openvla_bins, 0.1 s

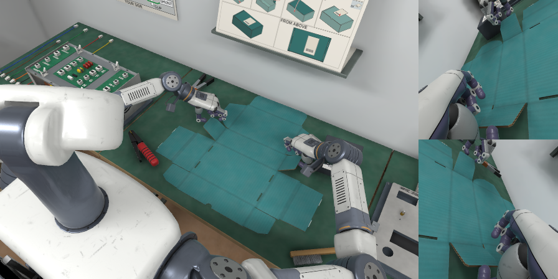R 281 62 1053, -5 48 88, -51 -77 39, 28, tips 15 17 106, 16 78 107, 6 44 74, -10 41 66, -21 39 59. L 15 -65 1177, 27 64 72, -95 5 30, 28, tips 16 -17 106, 16 -78 107, 6 -43 75, -10 -40 66, -22 -39 60. Base. Camera 913, -5 -64 -77

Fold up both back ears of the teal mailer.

123 122 127 132 129 132 72 128 128 128 128 128 128 128 128 128 128 128 128 128 128 128 133 127 122 127 128 122 71 128 128 128 128 128 128 128 128 128 128 128 128 128 128 128 128 128 128
